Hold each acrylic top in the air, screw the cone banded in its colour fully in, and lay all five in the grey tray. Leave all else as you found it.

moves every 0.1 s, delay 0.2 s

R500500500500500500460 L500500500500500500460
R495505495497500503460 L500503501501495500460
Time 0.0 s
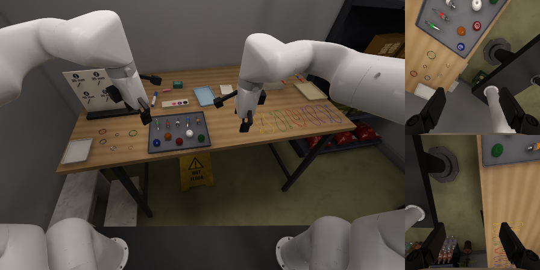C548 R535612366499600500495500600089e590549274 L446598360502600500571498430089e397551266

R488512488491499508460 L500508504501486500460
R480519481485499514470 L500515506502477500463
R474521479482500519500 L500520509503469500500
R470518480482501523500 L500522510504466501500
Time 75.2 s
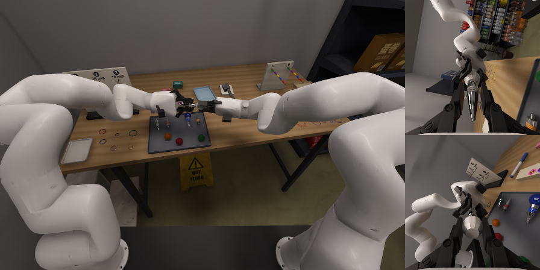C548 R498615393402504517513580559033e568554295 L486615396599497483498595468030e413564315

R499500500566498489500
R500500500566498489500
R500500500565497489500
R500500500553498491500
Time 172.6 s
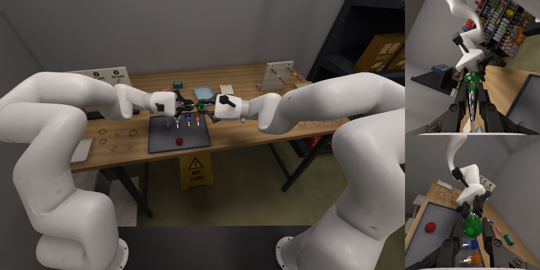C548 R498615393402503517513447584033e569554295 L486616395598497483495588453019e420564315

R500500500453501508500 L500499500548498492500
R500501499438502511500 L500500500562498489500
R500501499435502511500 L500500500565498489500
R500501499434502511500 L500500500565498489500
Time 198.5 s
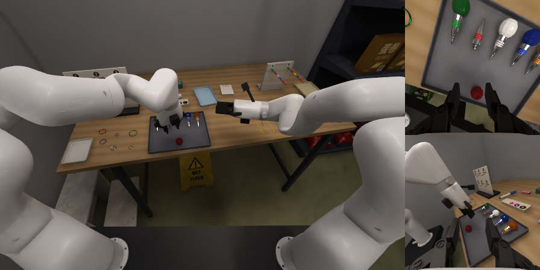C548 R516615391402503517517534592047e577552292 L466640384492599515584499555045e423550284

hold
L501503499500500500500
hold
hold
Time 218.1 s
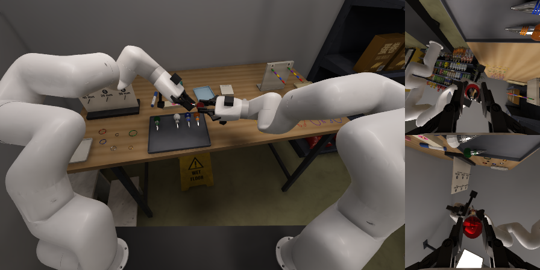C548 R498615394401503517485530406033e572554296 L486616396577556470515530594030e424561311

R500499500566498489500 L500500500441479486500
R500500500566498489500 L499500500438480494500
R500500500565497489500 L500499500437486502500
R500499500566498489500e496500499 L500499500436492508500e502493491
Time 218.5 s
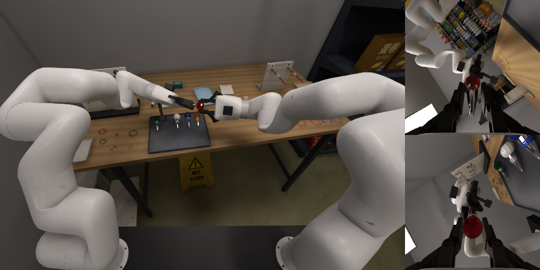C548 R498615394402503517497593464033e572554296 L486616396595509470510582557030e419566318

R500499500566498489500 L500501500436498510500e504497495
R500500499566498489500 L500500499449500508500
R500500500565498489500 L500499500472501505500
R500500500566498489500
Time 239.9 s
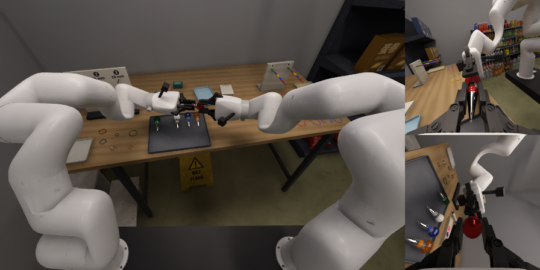C548 R498615394401504517498401511033e572554296 L488615395598497483484518403018e418563315

hold
hold
hold
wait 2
L499501500501499501500
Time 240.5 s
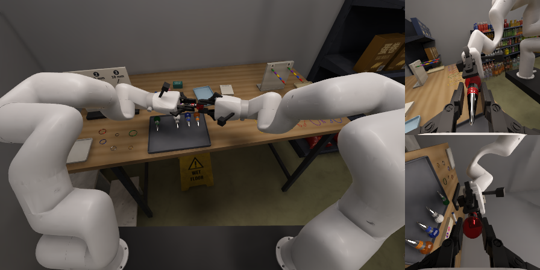C548 R498615393401504516498401511033e572554296 L488615395598497483483518403031e418563315

L500501500505498509500
L501500500510496518500
L501497499514493527500
L500499499515490533500
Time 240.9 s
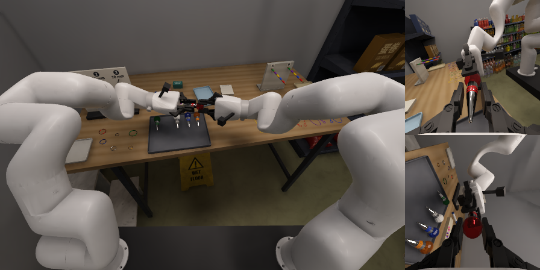C548 R498615394401504517498401511033e572554296 L488616395599504484484520403031e418562314

L499499499514488538500
L499498499513486541500
L499498499512484543500
L499496499512484542500
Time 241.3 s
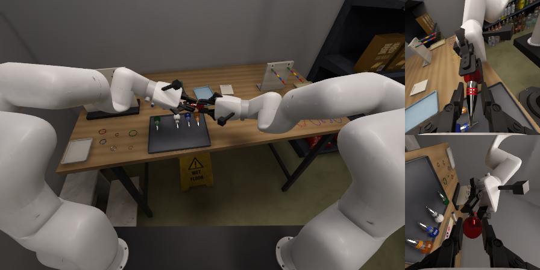C548 R498615394401504517498401511033e572554296 L488616395588547501484531406031e420554297

L501496500511484541500
L502496499510484538500
L503497499509486533500
L502497499508488527500
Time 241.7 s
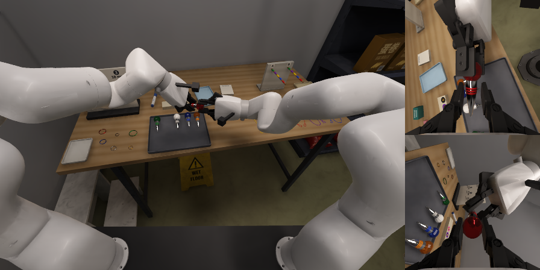C548 R498615394401504517498401511033e572554296 L488615395550583525485536408031e421550282

L500498501505492517500
hold
hold
L499502500500500501500
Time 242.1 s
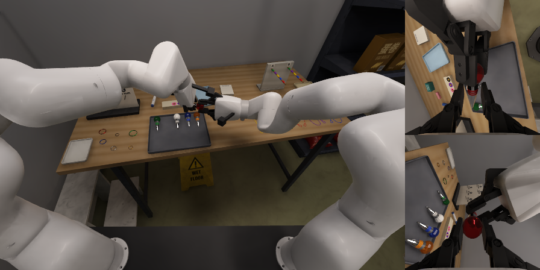C548 R498615394401504517498401511033e572554296 L489613395520591537486540410031e422550281

hold
hold
hold
L500500500500500500470
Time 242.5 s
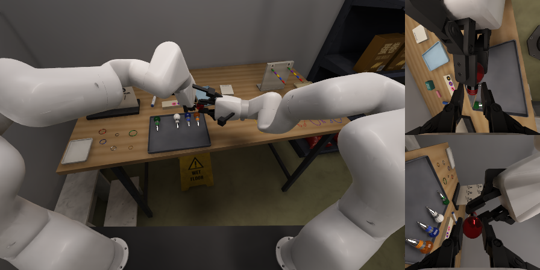C548 R498615394401504517498401511033e572554296 L488614395518591537486540410031e422550281

hold
hold
hold
hold
hold
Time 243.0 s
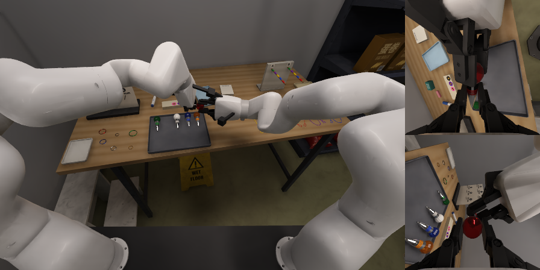C548 R498615394401504517498401511033e572554296 L488614395518591537486540410019e422550281

R500500500500500501514
hold
hold
hold
hold
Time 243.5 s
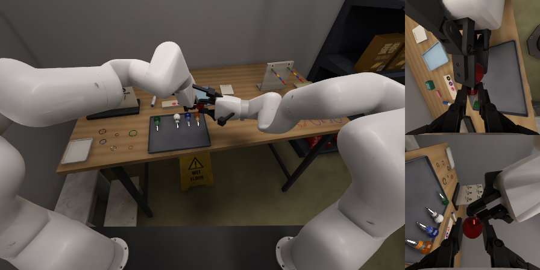C548 R498615394401503517498401511035e572554296 L488614395518591537485540410019e422550281

hold
R504500499 L498500500
R510500498 L494500501500499499500
R521499497 L488503503500495498500
R531499495 L484506505499488497500
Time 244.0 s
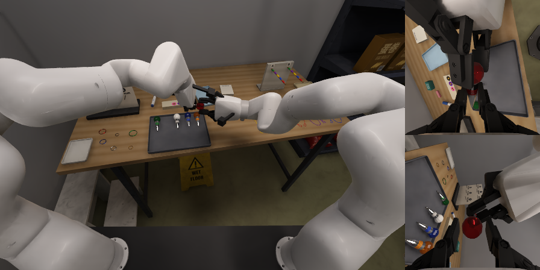C548 R498615393401503516499401511047e572554296 L488614395518591537486540410019e422550281

R537499494512500497500 L481511507498480495500
R538498494534499494500 L480514508497472493500
R529498495553498491500 L478518509496466491500
R516500497561497490500 L479520510496464490500
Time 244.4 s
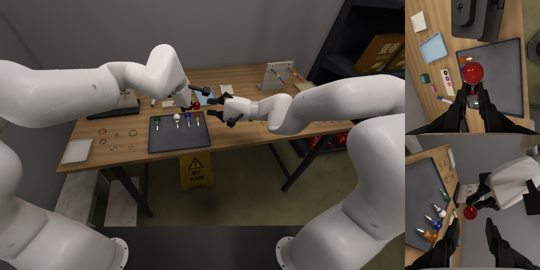C548 R508615392402504517498400507047e575552294 L483616396516591539500539408019e422550281

R504499499562497489500 L479520509496464490500
R499500500562497489500 L478519510496464491500
R500500500562498489500 L478519509496464491500
R500500501561498490500 L479519509496464491500
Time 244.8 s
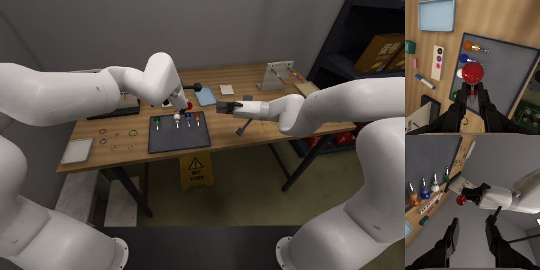C548 R516615390402503517487423437047e578552292 L475623400510591540546531417019e422550283

R500500500562498490500 L478520509496464491500
R499500500562498489500 L479519510496464490500
R500500500562498489500 L479519509496464490500
R500500500562498489500 L479519509497464491500
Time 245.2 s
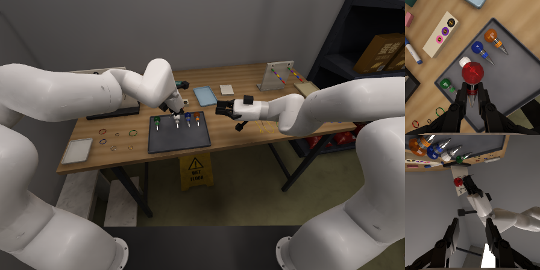C548 R516615390401503517483496402047e578552292 L466631404502593537583519447019e423551287

R500501500562497489500 L479520509497466492500
R500500500561498490500 L483522507497470492500
R500500500561498490500 L487525506497477494500
R500500499562498490500 L491528504498484496500
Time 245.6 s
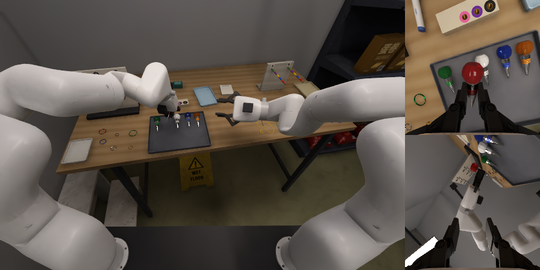C548 R516615390402504517491572431047e578552292 L458638407497595532599506491019e423552293

R500500500562498489500 L496529502499492498500
R500500500561498489500 L498525500
R499500500562498489500 L499519500
R501500501562498489500 L500512500
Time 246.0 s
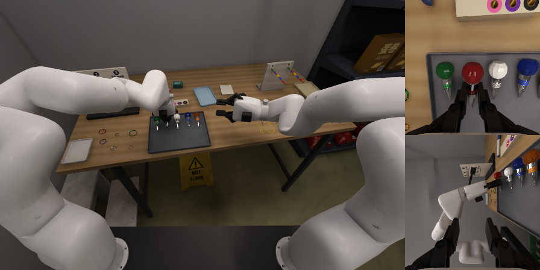C548 R516615390402503517504600506047e578552292 L454649409495596528599500515019e425554298

R501500500549498492500 L500506500
R500500500527499495500 L501501500
hold
R500500500501500500500
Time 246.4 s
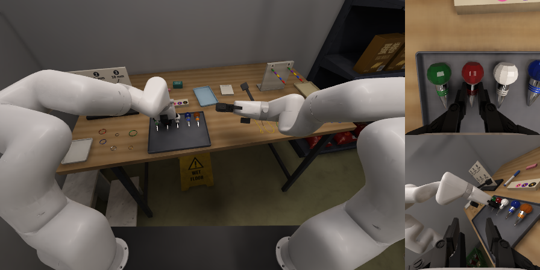C548 R516615391402503517515565575047e578552292 L454654409496596529599500515019e425555300

hold
hold
hold
hold
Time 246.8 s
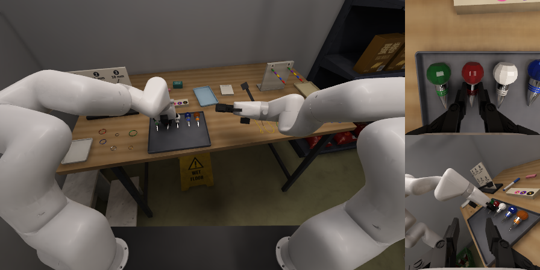C548 R516615390402503517516559579047e578552292 L454654409496596529599500515019e425555300

L500501500500500500526
hold
hold
hold
hold
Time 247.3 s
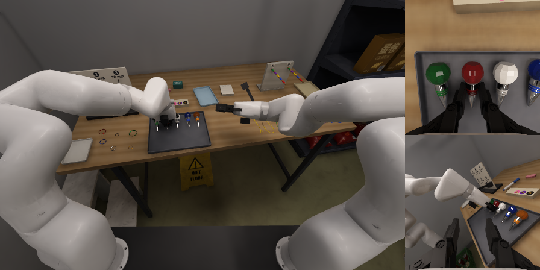C548 R516615390402503517516559579047e578552292 L454655409496596529599500515032e425555300

hold
L500493500
L500482500
L497467502
L492458504
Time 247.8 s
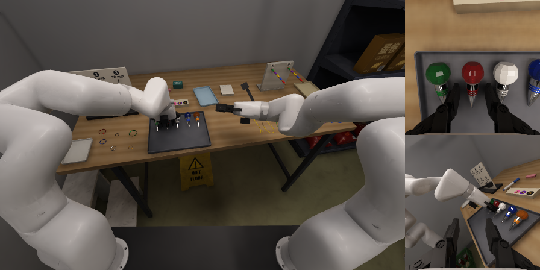C548 R516615390402503517516559579047e578552292 L454654409496596528599500515045e425555300

L481453507
L470450511
L464453513
L465461513
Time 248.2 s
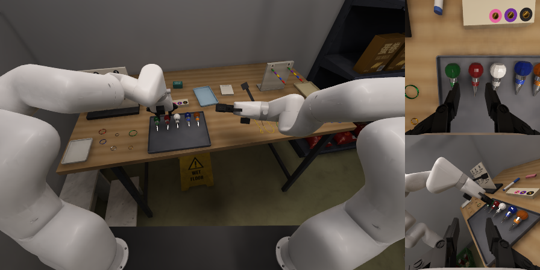C548 R516615390402503517516559579047e578552292 L451640410496596529599500515045e423553295

L477474508
L487486505
hold
hold
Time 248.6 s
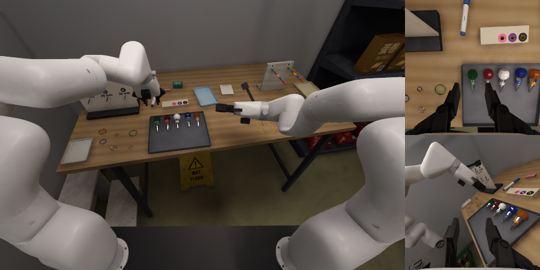C548 R516615390402503517516559579047e578552292 L439624414496596529599500515045e421552293

hold
hold
hold
hold
